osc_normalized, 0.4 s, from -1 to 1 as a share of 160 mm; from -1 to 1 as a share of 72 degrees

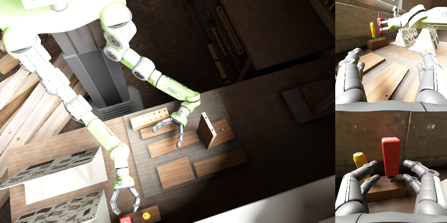R 803 4 985, 97 -15 -17, -15 -99 0, 56, tips 19 -36 147, 18 35 146, -18 36 146, -18 -36 146. L 523 273 930, 63 -78 -4, -78 -63 -2, 126, tips 18 74 147, 18 -73 147, -18 -74 147, -18 74 146. Base. Camera 901 188 2208, -37 10 -92, 30 95 -2

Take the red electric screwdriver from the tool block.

[0.205, -0.025, -0.001, 0.000, 0.000, 0.000, 0.11, 0.000, 0.000, 0.000, 0.000, 0.000, 0.000, 0.000, 0.000, 0.000, 0.000, 0.000, 0.000, 0.000, 0.002, -0.001, 0.000, 0.000, 0.000, -1.00, 0.000, 0.000, 0.000, 0.000, 0.000, 0.000, 0.000, 0.000, 0.000, 0.000, 0.000, 0.000, 0.000, 0.000, 0.000]
